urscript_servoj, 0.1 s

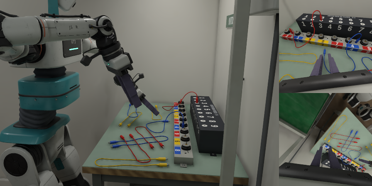R joints 115 71 -104 128 90 -71 29, 438 -236 1031, 37 20 -91, -48 87 0, 26. L joints 70 59 -108 127 13 -75 -70, 478 274 841, 68 16 -71, 31 -95 8, 22. Torso joints 377. Base. Camera 551 -1053 1251, -12 97 -22, 99 12 1
servoj([2.0002, 1.2384, -1.8102, 2.2378, 1.5701, -1.2316, 0.5134]) # right
rq_move(203) # right
servoj([1.2291, 1.0319, -1.8798, 2.2198, 0.2237, -1.3066, -1.2166]) # left
rq_move(211) # left
set_torso([0.377])
set_base([0.000, 0.000, 0.0000])

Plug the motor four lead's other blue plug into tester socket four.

servoj([1.2367, 1.0210, -1.9050, 2.2029, 0.2161, -1.3014, -1.2926]) # left
set_base([0.000, 0.000, -0.0004])
